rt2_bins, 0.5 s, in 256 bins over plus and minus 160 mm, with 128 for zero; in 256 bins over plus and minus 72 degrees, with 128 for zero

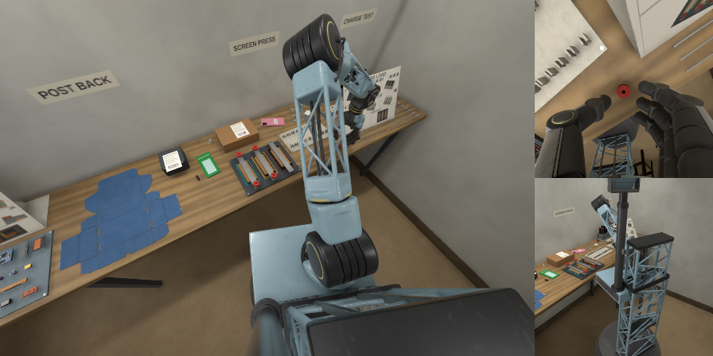R 663 -326 72, 0 0 -100, -33 -94 0, 42, tips 0 -34 176, 30 32 178, 0 32 179, -30 32 178. Base. Camera 8 194 805, 52 -7 -85, -14 -99 0

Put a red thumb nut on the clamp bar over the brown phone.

0 127 129 104 128 128 129 184 128 128 128 128 128 128 128 128 128 128 128 128 128 128 128
